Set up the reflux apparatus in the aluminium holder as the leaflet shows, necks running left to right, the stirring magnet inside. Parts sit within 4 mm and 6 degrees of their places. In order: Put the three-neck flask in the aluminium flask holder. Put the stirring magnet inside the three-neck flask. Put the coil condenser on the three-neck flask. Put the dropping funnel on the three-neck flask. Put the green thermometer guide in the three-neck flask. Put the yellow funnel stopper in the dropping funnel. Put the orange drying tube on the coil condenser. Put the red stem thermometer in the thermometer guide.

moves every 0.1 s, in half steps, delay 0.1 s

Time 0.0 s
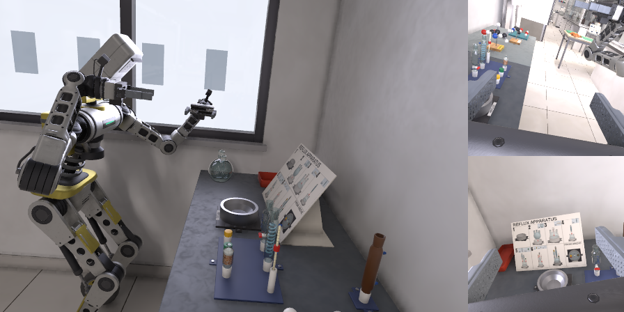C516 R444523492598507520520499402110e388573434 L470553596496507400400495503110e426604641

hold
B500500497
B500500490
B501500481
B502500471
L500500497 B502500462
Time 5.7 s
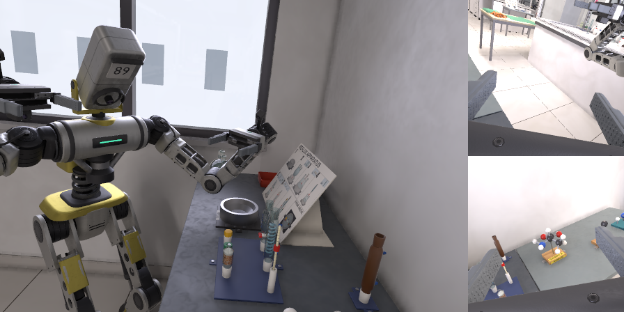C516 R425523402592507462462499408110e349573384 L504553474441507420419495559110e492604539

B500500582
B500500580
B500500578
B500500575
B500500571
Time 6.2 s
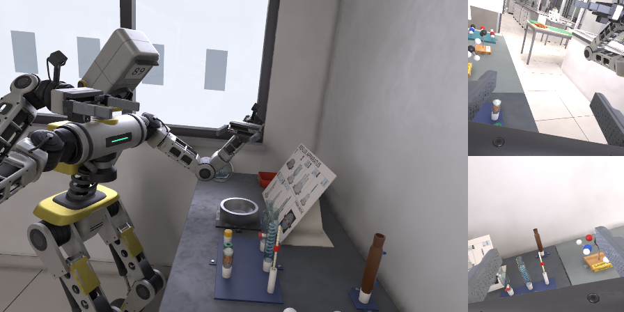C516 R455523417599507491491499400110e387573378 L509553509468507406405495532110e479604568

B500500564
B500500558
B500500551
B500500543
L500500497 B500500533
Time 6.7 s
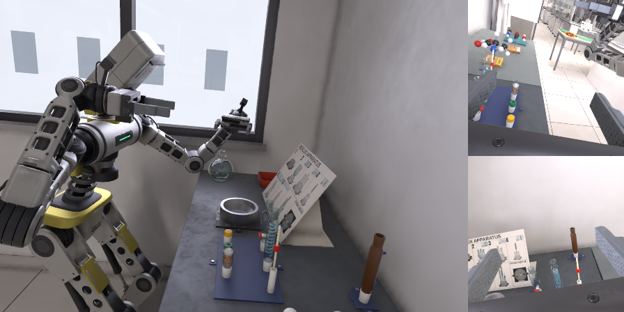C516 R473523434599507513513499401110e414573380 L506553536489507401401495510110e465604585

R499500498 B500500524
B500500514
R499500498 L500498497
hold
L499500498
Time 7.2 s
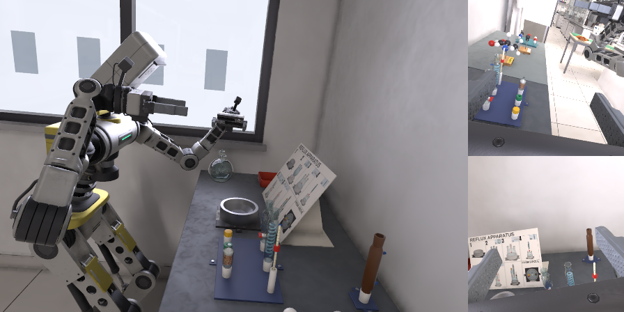C516 R477523439598507519519499402110e420573381 L504553543495507400400495504110e461604588

hold
hold
hold
L496510518503494500500e485504526
L491520539507486500500e464510552
L485532561512478499500e448516561
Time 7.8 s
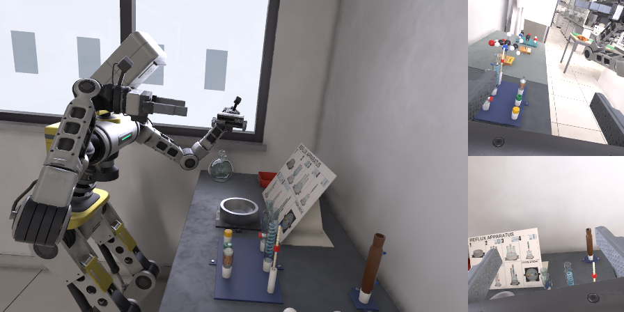C516 R477523439598507519519499402110e420573381 L503554545498509400400495501110e457605594

L481542572514472499500e440522557
L478544574516468501500e434524552
L477544569517466502500e433522544
L478542564518468504500e435520536
L478542561516468505500
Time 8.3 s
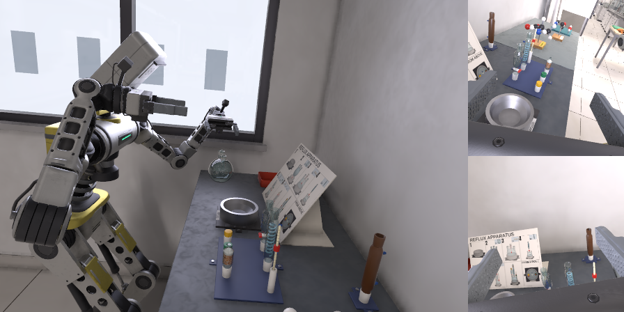C516 R477523439598507519519499402110e420573381 L498565563526522406404496473110e440611607

L476540558516468505500
L476538555518466507500
L477536552516466508500
L475536551514468509460
L474536552514468509460e441510511
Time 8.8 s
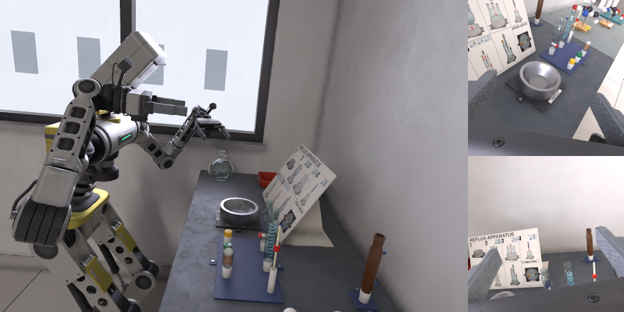C516 R477523439598507519519499402110e420573381 L492576579551537423417497444110e423616611

L475534551516466511460e441506511
L474534549514466512461e435498516
L476532548512468513500e436496515
L476528548511468512500
L479526548510466513500
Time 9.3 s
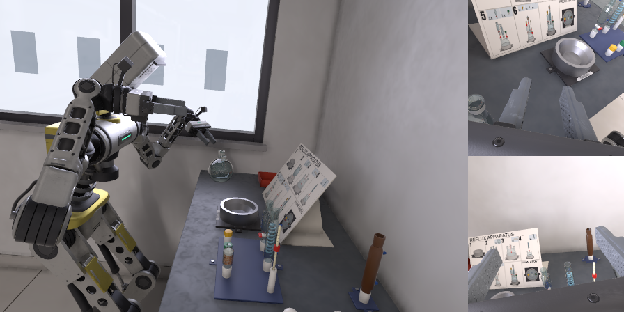C516 R477523439598507519519499402110e420573381 L485585592567552447439498421035e408616614

L483522550509466516500e466494508
L487518552509468516500e459476523
L495510554509468516500e469468528
L504502552508466517500
L514496549506466515500
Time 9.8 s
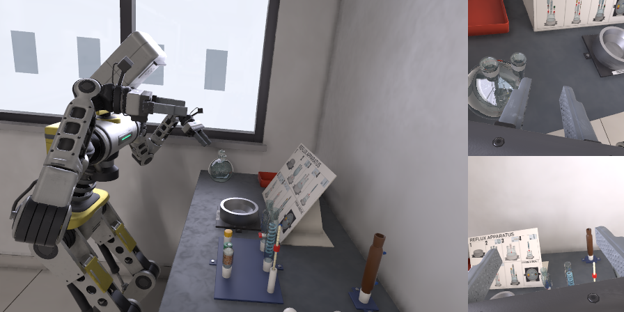C516 R477523439598507519519499402110e420573381 L482589606571565474467499406035e400611619

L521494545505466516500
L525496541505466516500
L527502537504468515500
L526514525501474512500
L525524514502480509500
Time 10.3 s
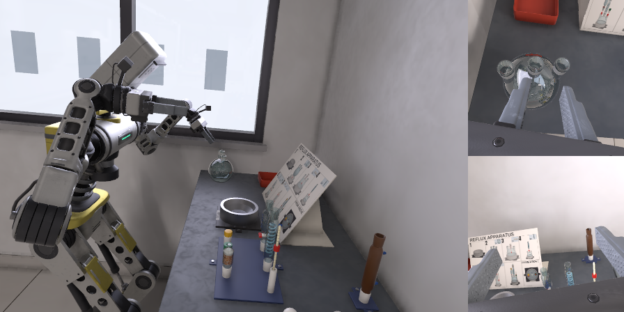C516 R477523439598507519519499402110e420573381 L488589617565576498497500400035e404600627

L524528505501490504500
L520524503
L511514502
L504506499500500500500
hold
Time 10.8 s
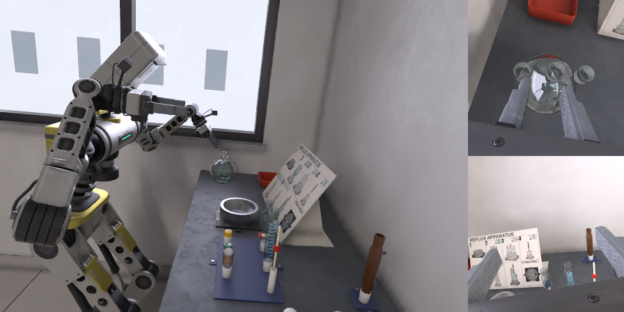C516 R477523439598507519519499402110e420573381 L493594619563578502503500400035e404599628

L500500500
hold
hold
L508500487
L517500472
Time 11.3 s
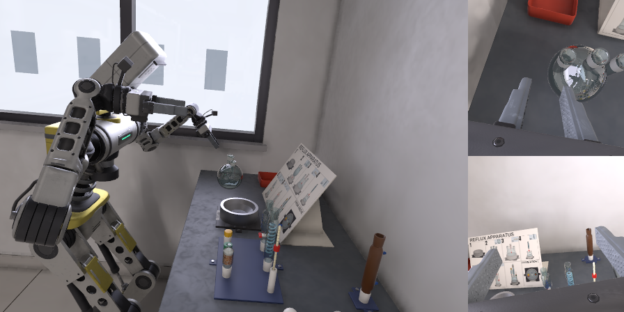C516 R477523439598507519519499402110e420573381 L493595618563578502503500400035e405598628

L531498457500502500500
L539498446
L538500444500502500500
L533500451500504500500
L524500465
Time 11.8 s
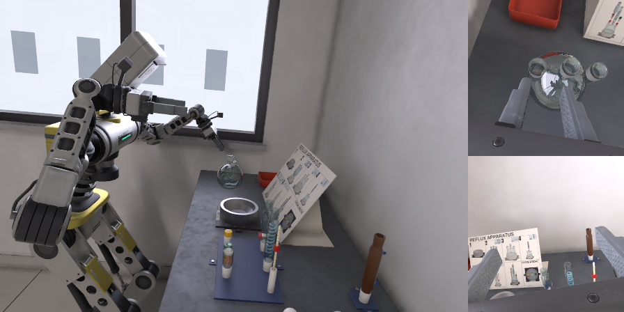C516 R477523439598507519519499402110e420573381 L501595606563578501502500400035e412587633

L516500478
L507500490
L502500496
hold
hold
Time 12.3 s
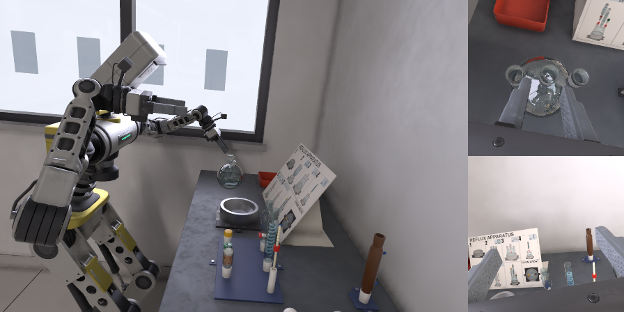C516 R477523439598507519519499402110e420573381 L504595601563578501501500400035e413583634

hold
L504502499
L508506497
L509506496
L509506496e501486504
L508508497e502488503
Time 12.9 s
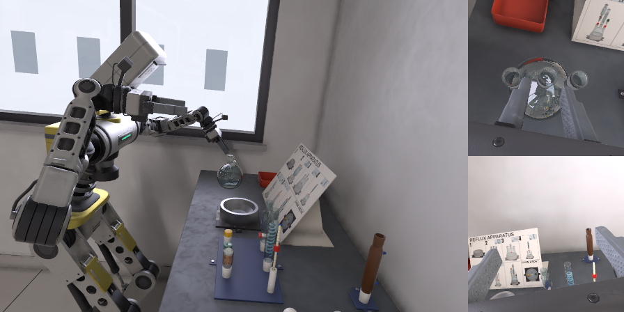C516 R477523439598507519519499402110e420573381 L506596601563578501501500400035e414580635

L507510500e501494502
L507508500e503498500
L507508500e503498500
L507508500e498500501
L507510502e500498500
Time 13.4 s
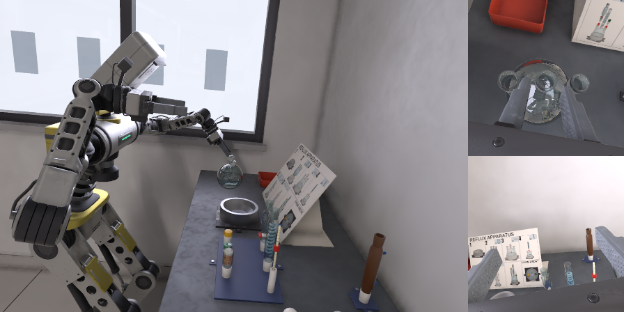C516 R477523439598507519519499402110e420573381 L508598601563578500501500400035e415579635

L507510500e503498500
L507510500e503498500
L507508500
L507508500
L508508501
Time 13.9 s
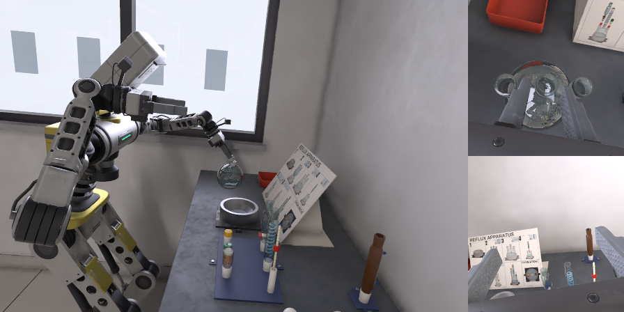C516 R477523439598507519519499402110e420573381 L510601601563578501501500400035e416579635

L507508500
L507510500
L507508500
L507510500
L507508500
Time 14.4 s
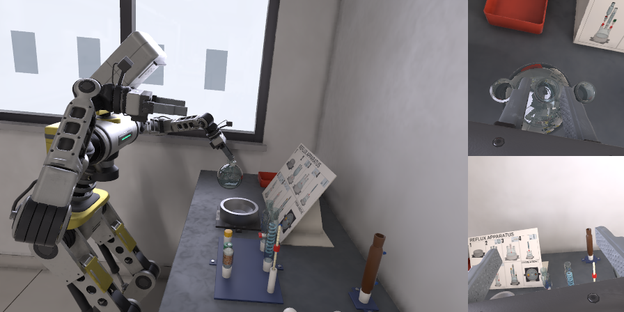C516 R477523439598507519519499402110e420573381 L512603601563578501501500400035e417580634

L507508500
L507508500
hold
hold
L500500500500500500465
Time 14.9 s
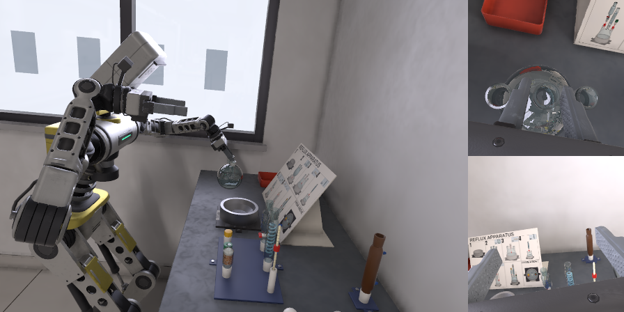C516 R477523439598507519519499402110e420573381 L513605601563578501501500400035e418582634

hold
hold
hold
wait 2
L498480501
L500458500
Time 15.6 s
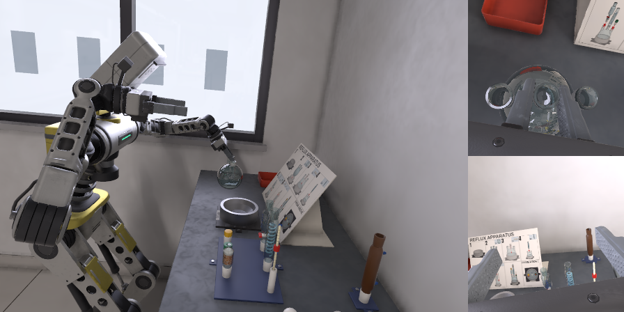C516 R477523439598507519519499402110e420573381 L513604601562578500501500400026e418581634

L502444496
L500450487
L500458460499502498500
L503466430499504498500
L508472407499506498500
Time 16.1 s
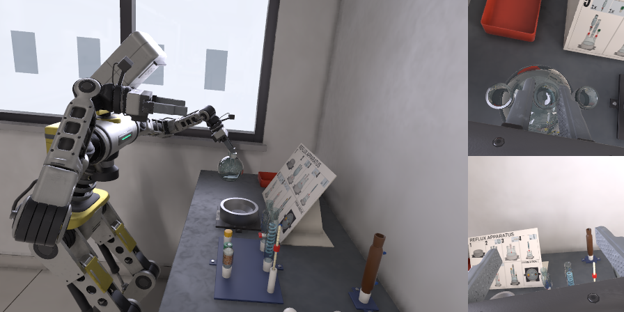C516 R477523439598507519519499402110e420573381 L513592593562578500500500400026e428583631

L511474394500508500500
L513474390502510499500
L516474391500510497500
L518478390499510498500e582492439
L518482390497508500500e572474446
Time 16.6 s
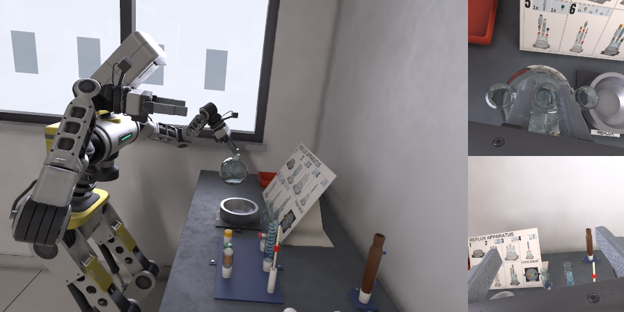C516 R477523439598507519519499402110e420573381 L517586564562578495491501400026e452587615

L519486391497508500500e565468447
L518488390499508498500e561464442
L515492389500508500500e559474431
L515494392500506500500e554472428
L513500403e542472439
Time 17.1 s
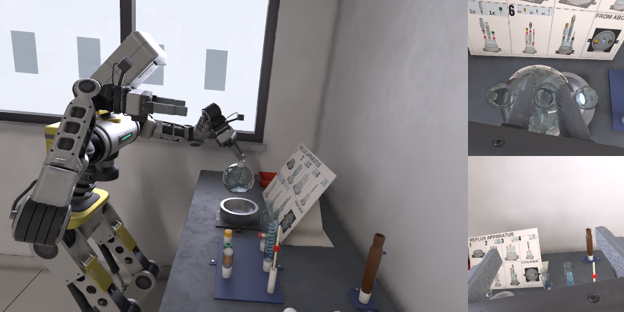C516 R477523439598507519519499402110e420573381 L522584534562578491485500401026e469579597

L510504420499502498500e531480445
L505514446
L503524470
L499538488
L498546497
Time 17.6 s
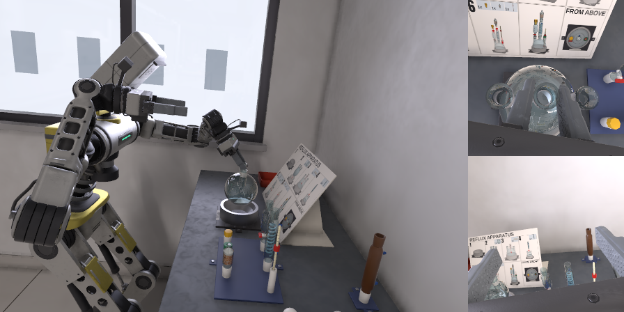C516 R477523439598507519519499402110e420573381 L523589521562578490484500401026e473579589

L500544500
L501534502
L498518501
hold
hold
